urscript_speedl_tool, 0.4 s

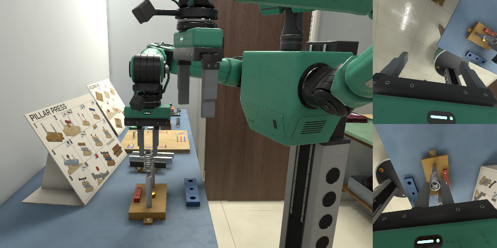R -93 246 686, -1 100 2, -100 -1 -5, 23. L 15 83 483, 0 100 0, -32 0 95, 110. Base. Camera 431, 0 24 97, 100 -2 0

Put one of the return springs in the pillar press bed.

speedl(in_tool([-0.001, 0.000, 0.036, 0.00, 0.00, 0.00]), a=5) # right
rq_move(255) # right
speedl(in_tool([0.000, 0.000, 0.000, 0.00, 0.00, 0.00]), a=5) # left
rq_move(0) # left
set_base([0.000, 0.000, 0.000])
